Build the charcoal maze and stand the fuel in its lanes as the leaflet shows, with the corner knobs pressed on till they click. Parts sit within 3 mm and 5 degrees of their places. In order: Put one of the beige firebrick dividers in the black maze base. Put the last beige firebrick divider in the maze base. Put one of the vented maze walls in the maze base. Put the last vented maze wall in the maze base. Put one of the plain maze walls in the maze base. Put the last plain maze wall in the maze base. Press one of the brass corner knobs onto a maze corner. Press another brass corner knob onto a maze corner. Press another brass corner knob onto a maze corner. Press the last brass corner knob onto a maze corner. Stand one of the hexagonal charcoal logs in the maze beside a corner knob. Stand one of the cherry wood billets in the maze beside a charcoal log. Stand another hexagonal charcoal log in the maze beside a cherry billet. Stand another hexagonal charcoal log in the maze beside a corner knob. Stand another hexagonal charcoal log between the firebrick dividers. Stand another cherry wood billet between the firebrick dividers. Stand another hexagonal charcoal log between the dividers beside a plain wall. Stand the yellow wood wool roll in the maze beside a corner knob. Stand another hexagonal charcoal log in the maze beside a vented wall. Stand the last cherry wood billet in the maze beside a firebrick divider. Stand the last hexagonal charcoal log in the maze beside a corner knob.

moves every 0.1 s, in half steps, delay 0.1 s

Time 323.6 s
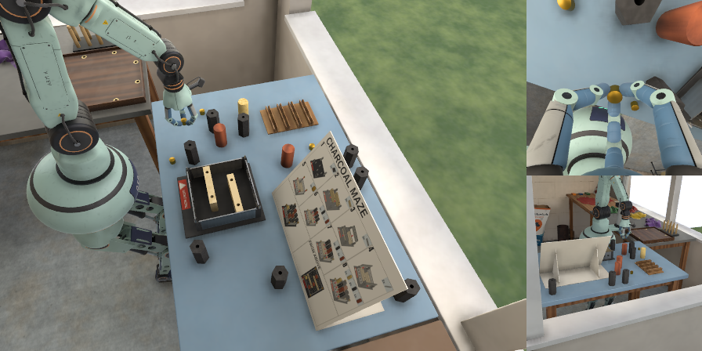C557 R438705442501600501515501401014t500485646i514508645m488507645e385581411

R516490400498510501500
R515498399498510501500
R515500397498512501500
R514500401498512501500
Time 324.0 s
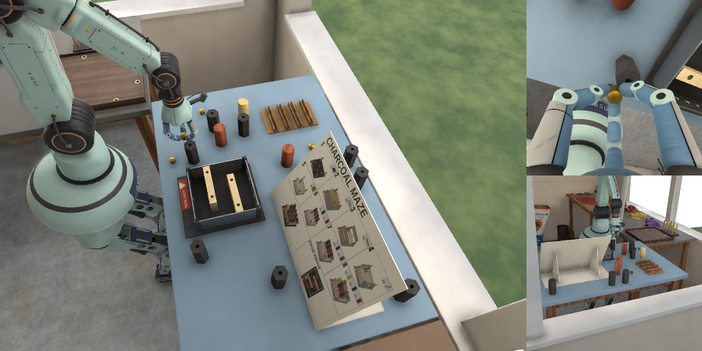C557 R441702421500600501507501400014t500485646i514508645m488507645e379580409

R513502408496510502500
R511510427496508502500i488492493m511495494
R507522457
R502524481497502499500
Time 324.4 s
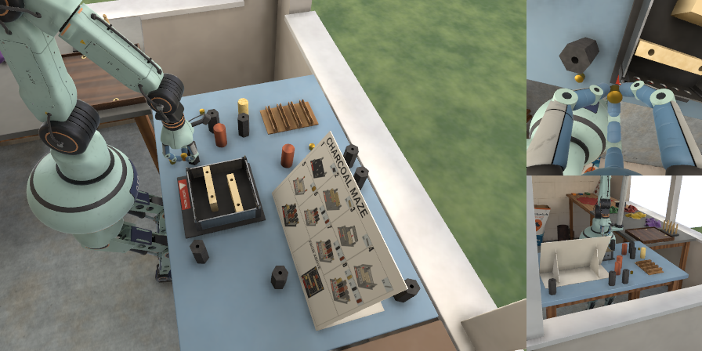C557 R444702402499600501499501400014t500485646i514508645m488507645e382580411

hold
hold
hold
R501506502503500497500t500511494i487491492m513494493
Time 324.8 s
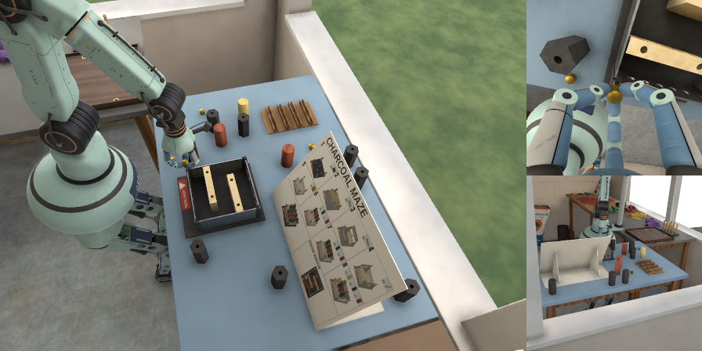C557 R444705400500600500499500400014t500485646i514508645m488507645e385581411

R501512502505500496500t500514493i483489490m516493491
R500514500503500497500t500520488i475485482m524488483
R498516501t500520488i474484481m525487483
R498518501t500520488
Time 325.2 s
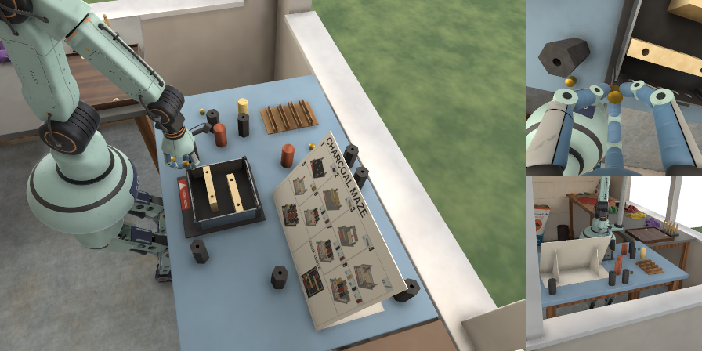C557 R444707400502600502498502400013t500486645i514508645m488507645e386581411

R500518500
R500518500i474484480
R500518500
R502516499t500517490i476485483m522490486
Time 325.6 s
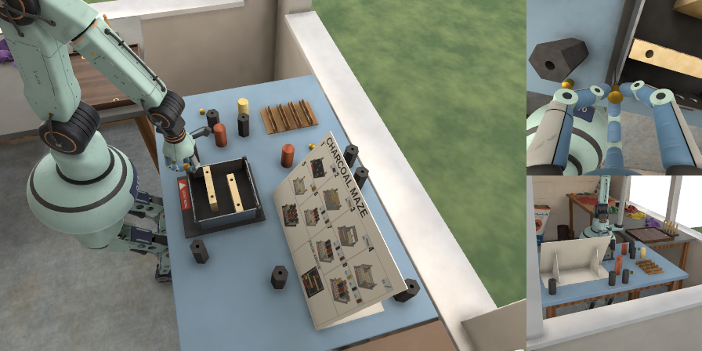C557 R444711400502600502499502400012t500486645i513508645m489507645e389582410

R500518500t500518489m524489484
R500518500t500520489i475484482m525489483
Rt500520489i475485483m524486483
R503514501
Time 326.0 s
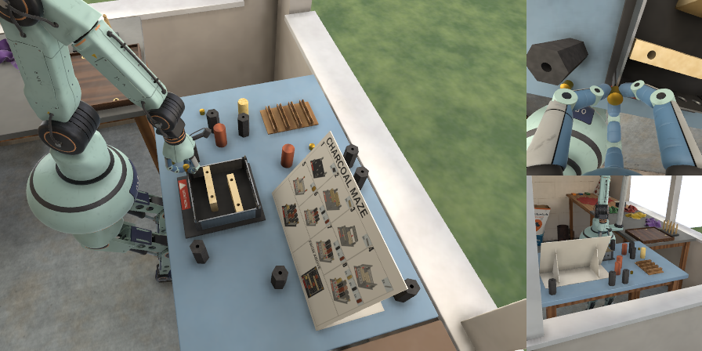C557 R444712400502600502499502400012t500487645i513508645m489506644e390582410

hold
R502512499
R502502499503500501500
R503492501
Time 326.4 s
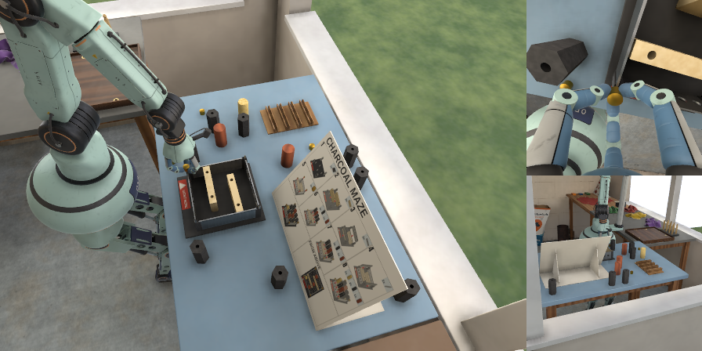C557 R444713400502600502499502400012t500486645i513508645m488505644e391582410

R503492501
hold
R502494499i475484481m526487481
hold
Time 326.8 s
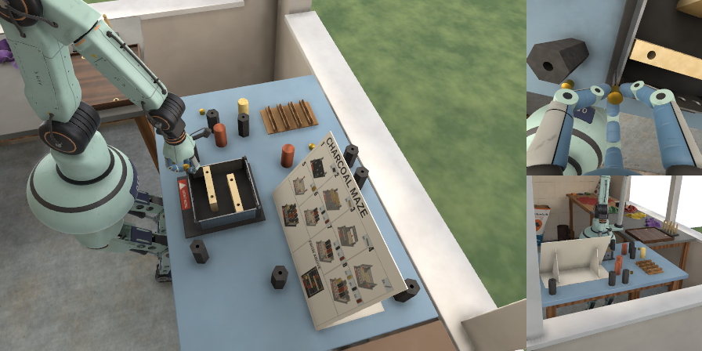C557 R444712400502600503499503400012t500487645i513509645m488505645e390582410

Rt500515492i480488487m520490487
Rt500505497i493496496m507496496
Rt500499500i501501500m499501500
Rt500497500i503502500m498502500
Rt500496500i504502500m496502500
